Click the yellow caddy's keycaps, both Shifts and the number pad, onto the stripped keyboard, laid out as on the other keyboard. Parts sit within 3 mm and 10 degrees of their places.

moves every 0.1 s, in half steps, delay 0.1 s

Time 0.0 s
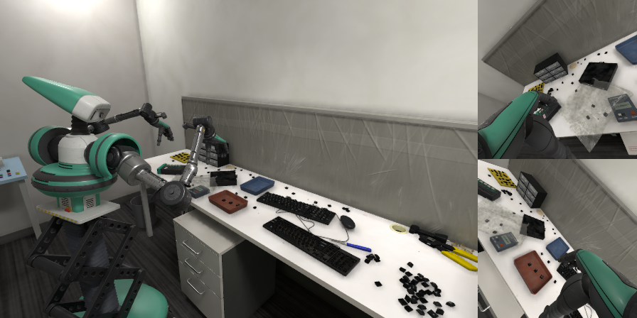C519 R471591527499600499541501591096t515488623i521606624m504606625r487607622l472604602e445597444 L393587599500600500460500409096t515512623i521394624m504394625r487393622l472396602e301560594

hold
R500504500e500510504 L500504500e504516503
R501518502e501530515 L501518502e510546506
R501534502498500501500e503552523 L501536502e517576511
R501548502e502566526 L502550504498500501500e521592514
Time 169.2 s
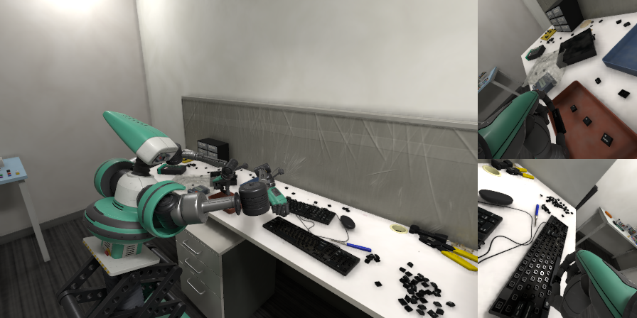C519 R546650493500600500558500419003t518533606i518559608m506544564r490542558l478541552e514593430 L479650553500600500559500419027t516482607i517423607m506455565r490458557l479459552e414593556

B491439506
B491437506
B491437506
B491436507
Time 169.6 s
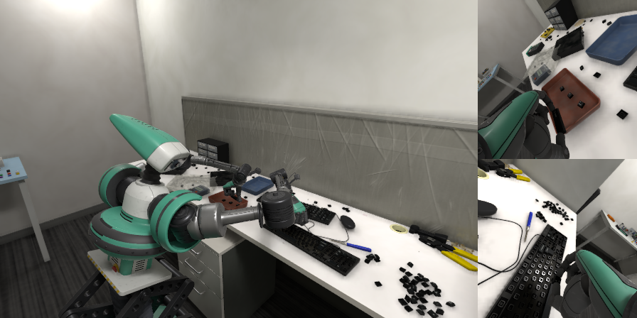C519 R564650474500600500560500420003t518533606i518559608m506544564r490542558l478541552e531593413 L496650532500600500560500420027t516482607i517423607m506455565r490458557l479459552e429593537

B491435507
B491435507
B491435506
B491435507
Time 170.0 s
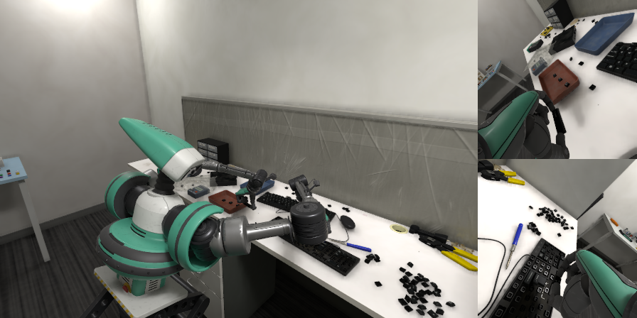C519 R582650456500600500562500421003t518533606i518559608m506544564r490542558l478541552e550593395 L513650513500600500562500421027t516482607i517423607m506455565r490458557l479459552e446593516

B491436507
B491437507
B491438506
B492440506
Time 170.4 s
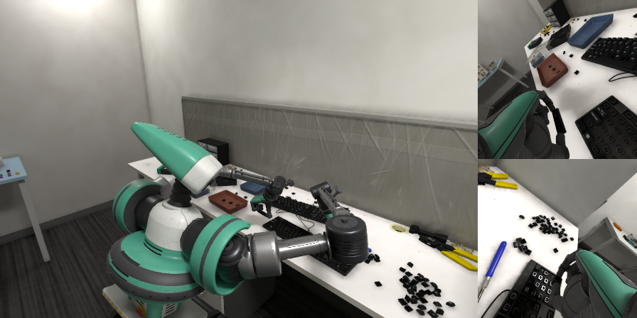C519 R597650441500600500563500422003t518533606i518559608m506544564r490542558l478541552e569593377 L527650497500600500563500422027t516482607i517423607m506455565r490458557l479459552e462593497

B492442506
B492444506
B492446506
B493448505
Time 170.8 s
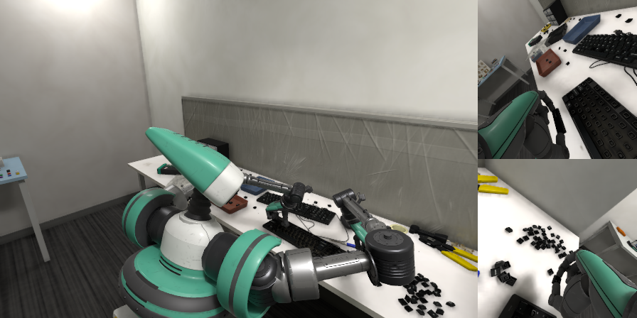C519 R615650424500600500565500424003t518533606i518559608m506544564r490542558l478541552e586593361 L544650478500600500565500424027t516482607i517423607m506455565r490458557l479459552e477593479

B494451505
B494455504
B494458504
B494462504
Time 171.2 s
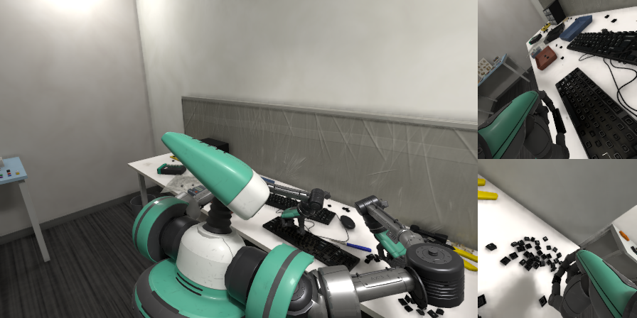C519 R629650412500600500566500424003t518533606i518559608m506544564r490542558l478541552e601593348 L558650465500600500566500425027t516482607i517423607m506455565r490458557l479459552e491593464

Lt501497499i500505499 B495466504
B496469503
B496473503
B497477502
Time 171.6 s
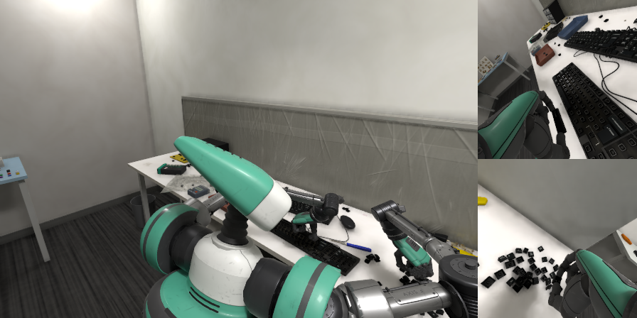C519 R638650404500600501566500425003t518533606i518559608m506544564r490542558l478541552e612593339 L565650457500600500566500425027t517482607i516423607m506455565r490458557l479459552e500593454

B497482502
B498486501
B498491501
B499495501
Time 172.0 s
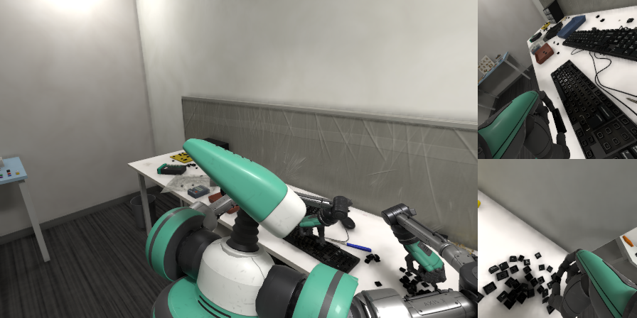C519 R644650399500600501567500426003t518533606i518559608m506544564r490542558l478541552e618593334 L571650451500600500567500426027t517482607i516423607m506455565r490458557l479459552e506593448

hold
hold
hold
hold
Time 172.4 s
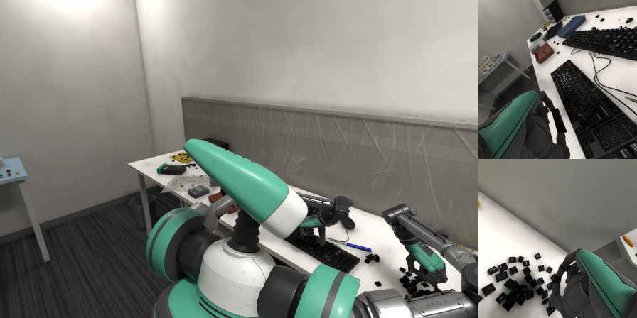C519 R644650399500600500567500426003t518533606i518559608m506544564r490542558l478541552e619593333 L571650451500600500567500426027t517482607i516423607m506455565r490458557l479459552e506593447

hold
L508508507500502500500
L515520517
L522546520500504500500e517540494
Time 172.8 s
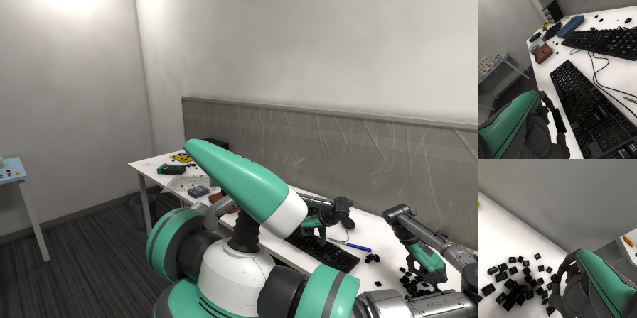C519 R644650399500600500567500426003t518533606i518559608m506544564r490542558l478541552e619593333 L572651452500600500566500425027t517482607i516423607m506455565r490458557l479459552e507593447

Rt499502499i500496498 L522564520502504499500t499497499e513552495
L514560515503504496500e511550499
L508540507504502495500e501538502
L501520502504500495500e499522503
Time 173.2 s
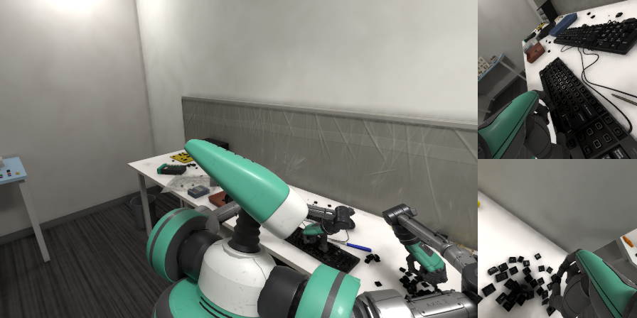C519 R644650399500600500567500426003t517533606i518559608m506544564r490542558l478541552e619593333 L576662456501600501565500424027t516482607i516423607m506455565r490458557l479459552e509602446

Le501508502
hold
hold
L500504500
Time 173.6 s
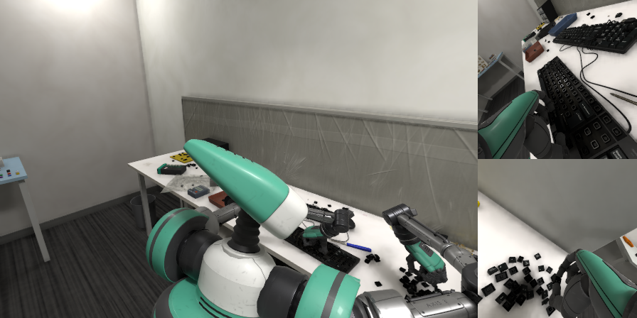C519 R644650399500600500567500426003t517533606i518559608m506544564r490542558l478541552e619593333 L576664456502600503565501424027t516482607i516423607m506455565r490458557l479459552e509605446

L501508502501498502500
L501510502
L500508500
L500506500
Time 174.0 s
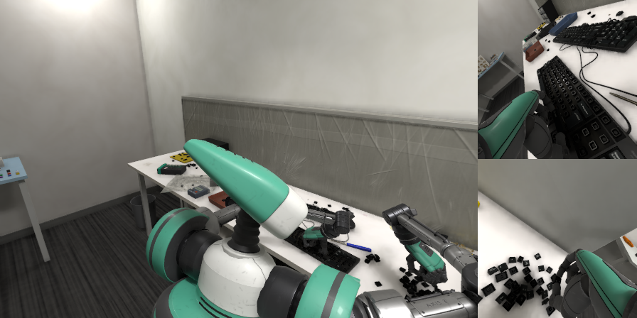C519 R644650399500600500567500426003t517533606i518559608m506544564r490542558l478541552e619593333 L576666456501600503566502424027t516482607i516423607m506455565r490458557l479459552e510606445

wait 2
L499498498
Li501504499
Lt500499500i500501500
Lt500501500i500499500
hold
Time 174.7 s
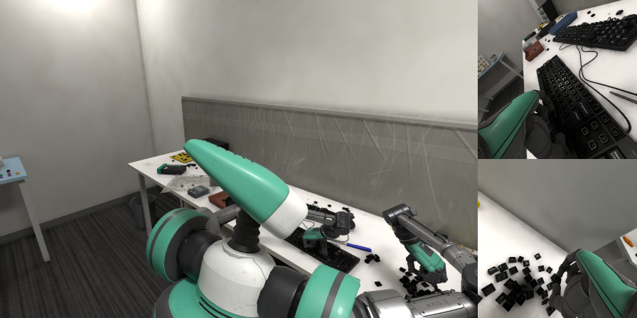C519 R644650399500600500567500426003t517533606i518559608m506544564r490542558l478541552e619593333 L576666456501600503566502424028t516482607i516423607m506455565r490458557l479459552e510606445

Lt499502501i499499502
Lt499503502i499498503
Lt499503502i499498503
Li500498502
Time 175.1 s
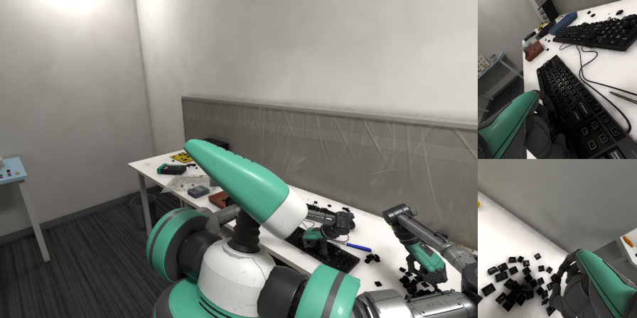C519 R644650399500600500567500426003t517533606i518559608m506544564r490542558l478541552e619593333 L576666456501600503566502424031t516484608i515421609m506455565r490458557l479459552e510606445

hold
hold
Lt500501501
Lt500502501i499497502
L500498500498500501500
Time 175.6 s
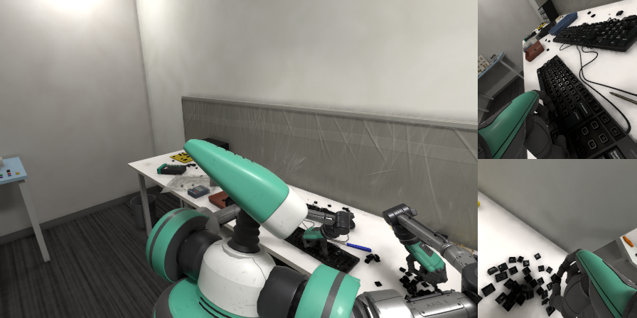C519 R644650399500600500567500426003t517533606i518559608m506544564r490542558l478541552e619593333 L576666456501600503566502425033t515485609i516420611m506455565r490458557l479459552e510606445

L498494501t500502501i499497502
L499496503496496502500
L499498503493492504500
L499500503495492503500t500499500
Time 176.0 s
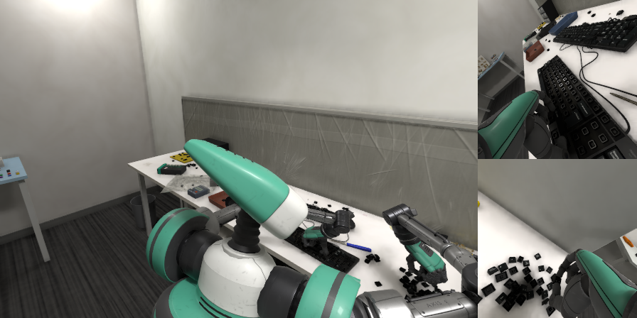C519 R644650399500600500567500426003t517533606i518559608m506544564r490542558l478541552e619593333 L576665456501600502566501425035t515487610i515418613m506455565r490458557l479459552e510606445

hold
Li500499500
hold
hold
Lt500497497i501504495m500501510r500502509l500502507
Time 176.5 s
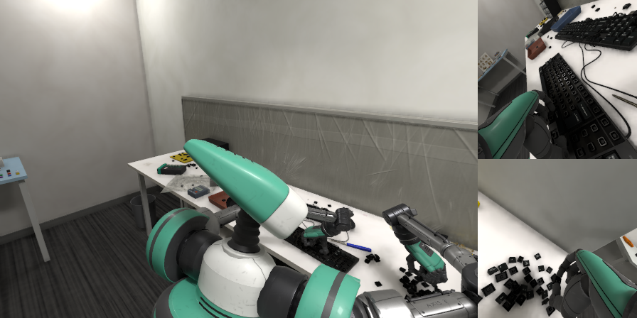C519 R644650399500600500567500426003t517533606i518559608m506544564r490542558l478541552e619593333 L576665456499600500569500428034t515486610i515418613m506455565r490458557l479459552e511606444

Lt500499501i501502500m500501509
Lt500499500i501502500m500500506r500501506l500501505
Lt500499500i500501500m500500499r499500500l501500500
Lt500499497i500503496m500500501r500500501l500500501
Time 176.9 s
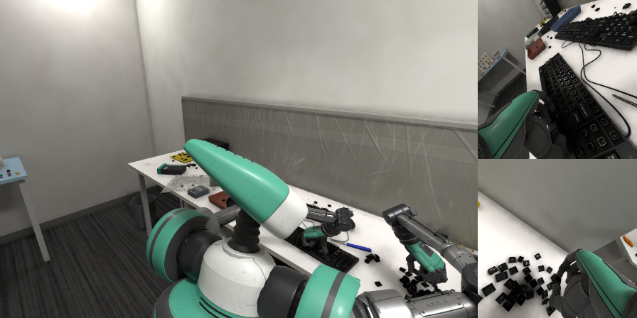C519 R644650399500600500567500426003t517533606i518559608m506544564r490542558l478541552e619593333 L576665457499600500569500428031t515485610i516420611m506457573r490460565l479461559e511607444

Lt500501501i500501500m500500501r500500501l500500501
Li500500501m500500501r500500499l500500499
Lt500499500i500501500m500500498
Li500502498r500500498
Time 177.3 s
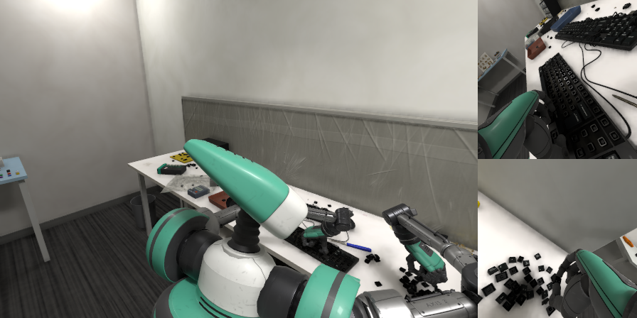C519 R644650399500600500567500426003t517533606i518559608m506544564r490542558l478541552e619593333 L576665457499600500569500428031t515485609i516421611m506456573r490460565l478461559e511607444

Lm500500498
Lt500500499r500499499l500500499
Lm500500499
hold
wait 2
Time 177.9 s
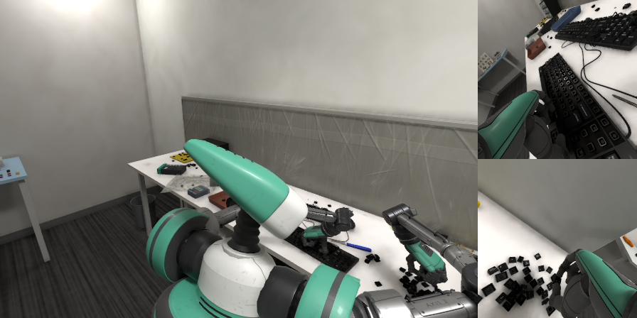C519 R644650399500600500567500426003t517533606i518559608m506544564r490542558l478541552e619593333 L576665457499600500569500428029t516483608i516422609m506457571r490459563l478461557e511606444

Lt500500499i500501498m500500504r500500502l500500502
Rt501502499i501496498
Lr500500502
Lr500500502l501500501
Li500501500r500501501l501500501
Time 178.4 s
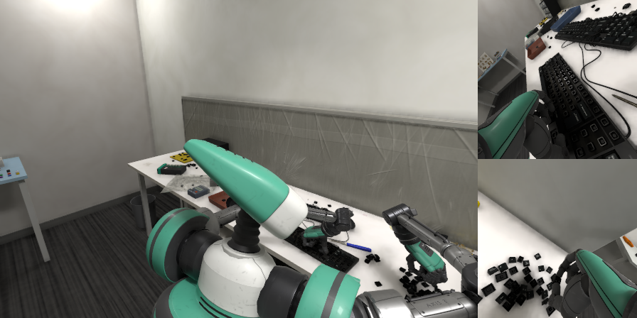C519 R644650399500600500567500426004t518533606i518559608m506544564r490542558l478541552e619593333 L576665456499600500569500428029t516483607i516422607m506457574r490459565l478461558e511607444

Lr500501501
L499498498500502500500
L500498500500506500500
L498500501500508500500
L498502501i500502500
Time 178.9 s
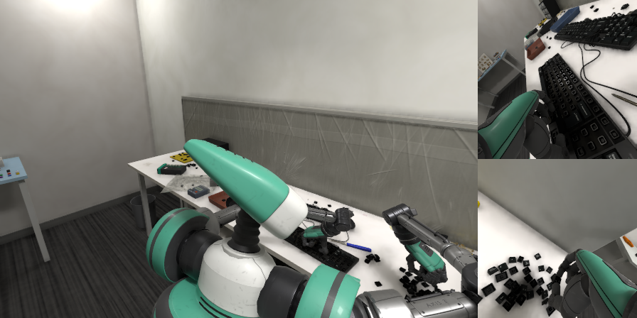C519 R644650399500600500567500426004t518533606i519559608m506544564r490542558l478541552e619593333 L576665456499600500567500426029t516483607i516422607m506457574r490460566l479461559e510606445

L498502501500502500500
L500502500i500501500
hold
hold
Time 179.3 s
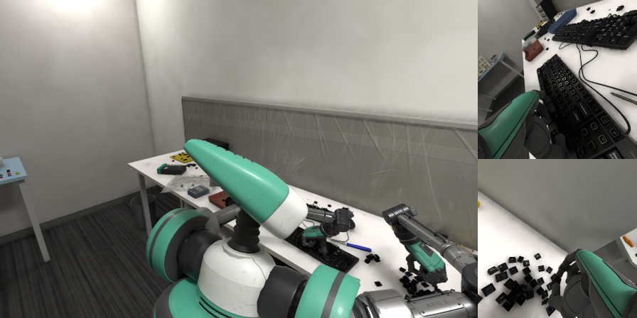C519 R644650399500600500567500426004t518533606i519559608m506544564r490542558l478541552e619593333 L576666457499600500566500425028t516483607i516423607m506457574r490460566l479461559e510606445

Lt500501500i500499500
Lt500503503i499496504
Li499496504
Li499496503
Li500499500
hold
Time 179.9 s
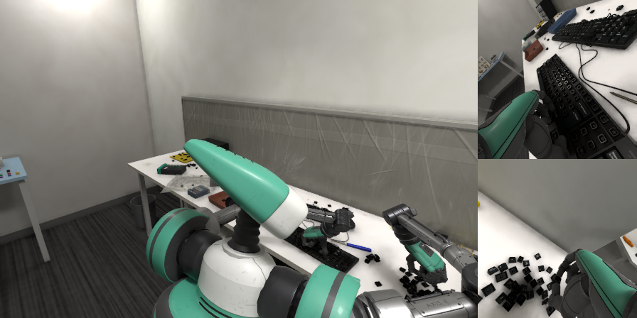C519 R644650399500600500567500426004t518533606i519559608m506544564r490542558l478541552e619593333 L576666457499600500566500425034t516486610i515419611m506457574r490460566l479461559e510606445

Li500501500
Li500501500
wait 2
L496490502501500502500t499500500
L494478505504500503500
L483480520507500505500
L468492534513500509500
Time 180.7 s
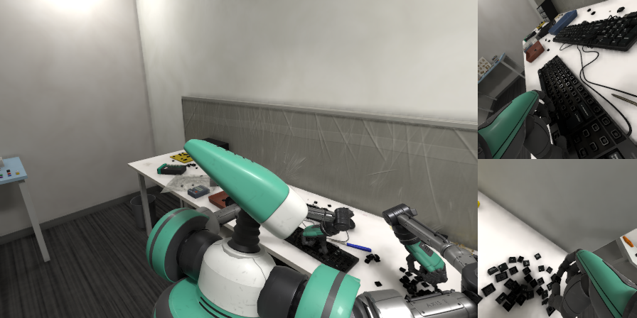C519 R644650399500600500567500426004t518533606i519559608m506544564r490542558l478541552e619593333 L576664457499600500566501425033t515486610i515420611m506457574r490460566l479461559e510605445

L470502533512500510500
L482506518508500507500
L492512506
L498520501
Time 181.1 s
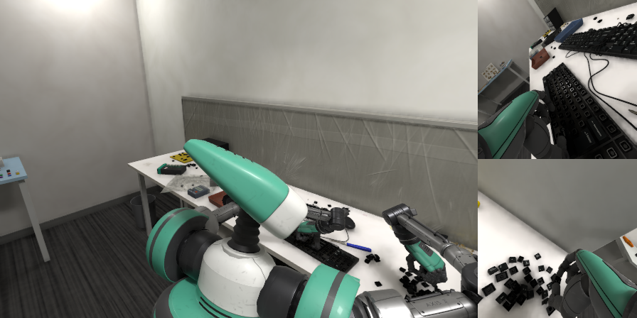C519 R644650399500600500567500426004t518533606i519559608m506544564r490542558l478541552e619593333 L570663463493599508565511425033t515486610i515420611m506457574r490460566l479461559e507605448

L500528500t501501500
L500538500e501530497
L498538501
Lt502504503
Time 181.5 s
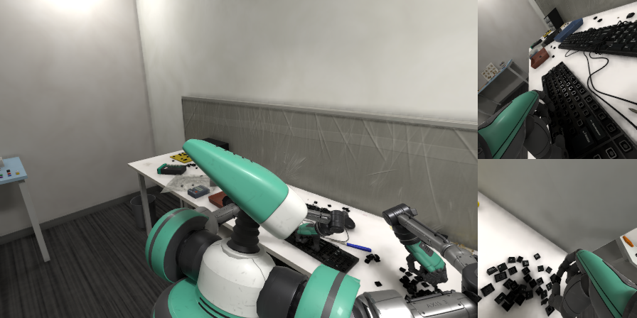C519 R644649398500600501567500426004t518533606i519559608m506544564r490542558l478541552e619593333 L570665463494599508565511425031t514484607i515420611m506457574r490460566l479461559e507607448

Lt502505504
L497536504t502506504
Lt503502502i500501498
R495500512 L496524502t503494500i501506497
